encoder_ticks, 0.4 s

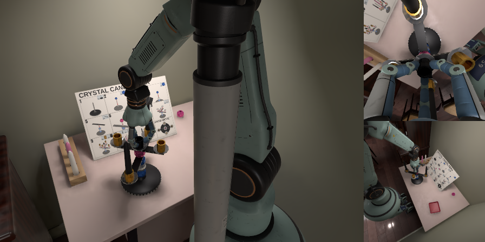R joints -8 8 125 -2 40 -167, 359 47 217, 0 0 -100, -100 7 0, 25, tips 0 -20 146, 18 10 146, -17 11 146. Torso joints 273. Base. Camera -165 403 769, 54 -59 -59, -70 -71 7
1962,2134,3466,2025,2499,146,25,0,-20,146,18,10,146,-17,11,146,273,0,0,2048

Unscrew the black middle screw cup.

1965,2131,3467,2032,2498,238,31,0,-24,146,22,11,146,-21,13,146,273,0,0,2048
